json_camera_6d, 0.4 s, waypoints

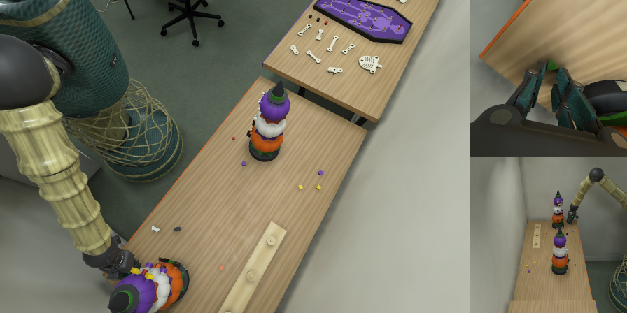R -366 405 828, 2 62 78, 100 -5 1, 21. Base. Camera 947, -1 -38 -92
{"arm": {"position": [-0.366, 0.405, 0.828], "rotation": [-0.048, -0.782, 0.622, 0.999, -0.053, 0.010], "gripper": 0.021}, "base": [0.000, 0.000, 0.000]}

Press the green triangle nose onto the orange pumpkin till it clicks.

{"arm": {"position": [-0.366, 0.402, 0.822], "rotation": [-0.048, -0.782, 0.621, 0.999, -0.053, 0.010], "gripper": 0.008}, "base": [0.000, 0.000, 0.000]}
